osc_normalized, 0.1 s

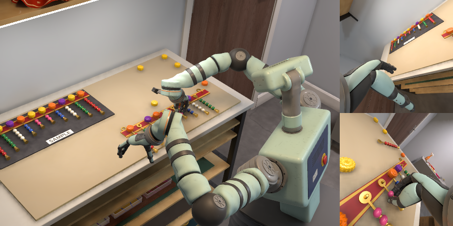R 575 -100 26, 0 0 -100, -14 -99 0, 10, tips 13 28 105, 17 51 105, 3 50 105. L 476 374 181, 0 0 -100, -96 -29 0, 81, tips 13 10 103, 18 -89 104, 3 -90 105. Base. Camera -113 1316 1227, 36 -70 -61, -85 -52 9

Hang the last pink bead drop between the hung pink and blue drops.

[0.000, 0.000, -0.006, 0.000, 0.000, 0.000, 1.00, 0.006, -0.056, 0.013, 0.000, 0.025, 0.006, 0.000, 0.025, 0.013, 0.000, 0.000, 0.000, 0.000, 0.000, 0.000, -1.00, 0.000, 0.000, 0.000, 0.000, 0.000, 0.000, 0.000, 0.000, 0.000, 0.000, 0.000, 0.000]
